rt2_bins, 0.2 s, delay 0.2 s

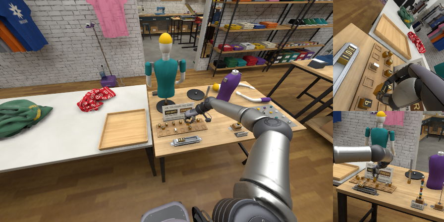R 533 -286 83, -4 1 -100, 49 87 -1, 7, tips 13 26 104, 14 53 105, 5 38 53, -9 36 47. Camera 129 -24 663, 67 -19 -72, -27 -96 0

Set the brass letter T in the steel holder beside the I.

0 119 132 128 128 128 182 255 128 128 128 128 128 128 128 128 128 128 128 128
